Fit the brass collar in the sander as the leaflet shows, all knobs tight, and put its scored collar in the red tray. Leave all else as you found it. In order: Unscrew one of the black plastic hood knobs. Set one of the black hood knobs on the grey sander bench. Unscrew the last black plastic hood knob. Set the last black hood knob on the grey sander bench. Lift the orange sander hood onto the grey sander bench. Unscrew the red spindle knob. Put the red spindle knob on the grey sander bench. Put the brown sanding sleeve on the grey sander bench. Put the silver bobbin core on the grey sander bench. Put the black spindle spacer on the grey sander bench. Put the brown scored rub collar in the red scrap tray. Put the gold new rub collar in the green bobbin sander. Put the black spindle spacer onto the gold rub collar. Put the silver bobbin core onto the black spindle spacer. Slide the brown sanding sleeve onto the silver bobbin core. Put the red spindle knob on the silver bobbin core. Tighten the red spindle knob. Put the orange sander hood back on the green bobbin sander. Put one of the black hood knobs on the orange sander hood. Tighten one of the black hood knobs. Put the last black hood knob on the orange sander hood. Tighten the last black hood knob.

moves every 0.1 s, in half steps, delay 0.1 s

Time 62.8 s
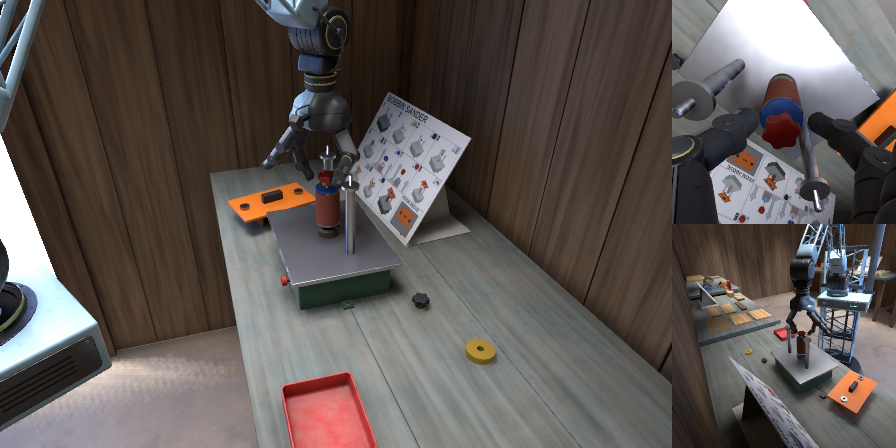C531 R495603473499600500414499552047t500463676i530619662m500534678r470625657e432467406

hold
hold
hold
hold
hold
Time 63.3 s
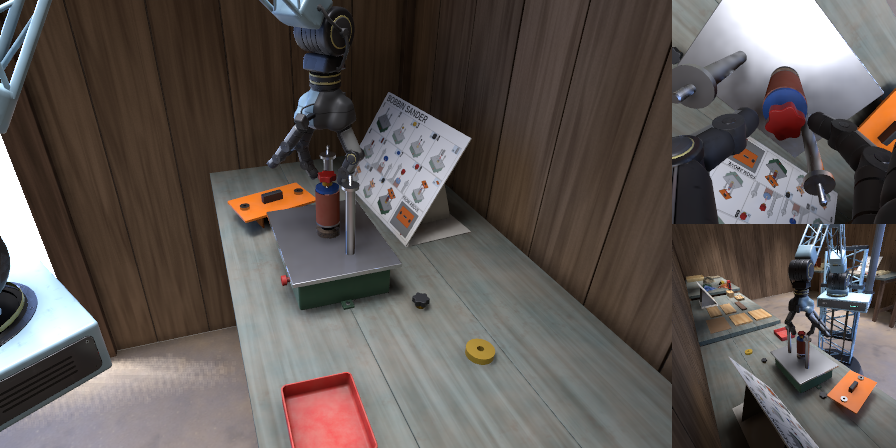C531 R495603474500600500414500552047t500463676i530619662m500534678r470625657e432467406

R500500500
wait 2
R500500500500470500500
R500500500500440500500
R500500500500430500500
R500498500500430500500t500502500m500498500
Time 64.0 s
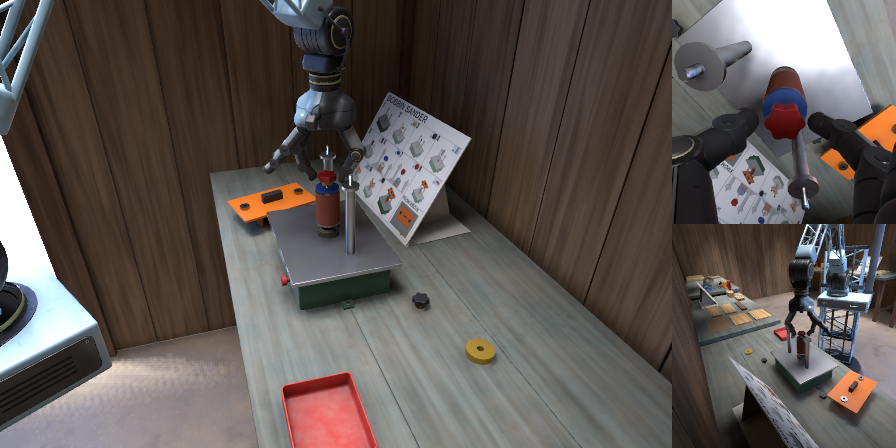C531 R495603474500600500402500518048t500463676i530619662m500534678r470625657e434467404

R498498500500430500500t500505500m500494500
R500500500500434500500t500509500m500491500
R500502500500460500500t500510500m500494500
Rt500505500m500494500
Rt500505500m500500499
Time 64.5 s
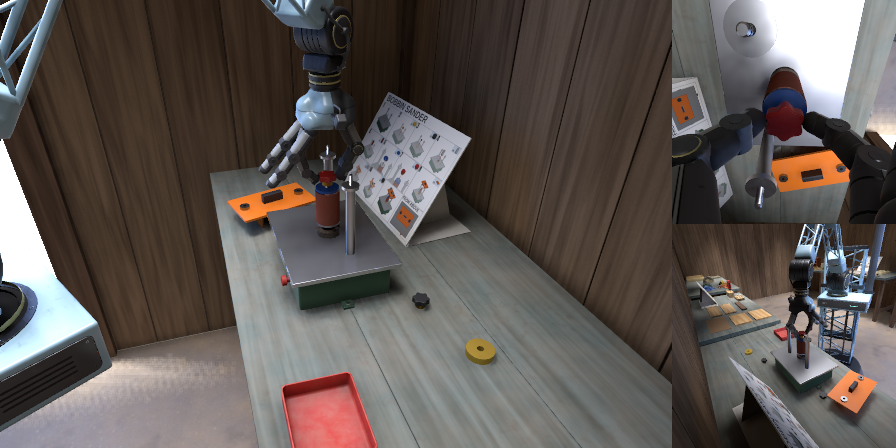C531 R495603474500600500404500473034t500471676i530619662m500528679r470625657e437467400

R500500500500500500500t500505498i500504496m500489497r500498501
Rt500512496i500501499m500479493r500495504
R500500500500494500500t500517494i500497503m500471489r500493506
R500498500500464500500i500495504r500492506
R500496500500436500500t500517494i500494504r500492506
R500496500500444500500i500494504r500492506
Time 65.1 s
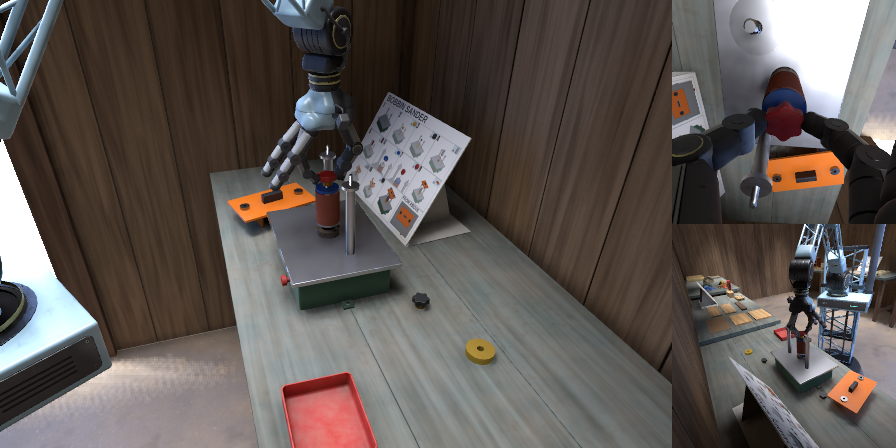C531 R495603474500600500410500456030t500472676i530615666m500526678r470617663e439467399

R500498500500466500500i500495504r500492505
R500500500500476500500i500493504r500492505
R500500500500478500500r500492505
R500498500500478500500r500492505
R500500500500478500500i500495503r500492505
